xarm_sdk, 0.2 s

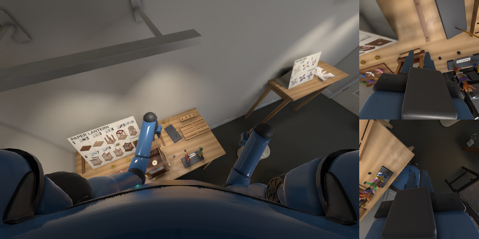R 369 -392 257, 9 -6 -99, -22 -98 3, 18. L 469 171 163, -3 0 -100, -10 -100 0, 29. Base. Camera 100 0 965, 54 0 -84, 0 -100 0
right.set_servo_cartesian([369.0, -392.4, 257.3, 178.0, -5.9, -12.3])
right.set_gripper_position(159)
left.set_servo_cartesian([468.6, 171.2, 162.6, -179.9, 1.5, -5.5])
left.set_gripper_position(262)
base.move(0.0, 0.0, 0.0)

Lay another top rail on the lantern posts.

right.set_servo_cartesian([369.2, -392.4, 257.2, 178.0, -5.9, -12.3])
left.set_servo_cartesian([485.6, 168.2, 136.3, -179.9, 0.5, 3.0])
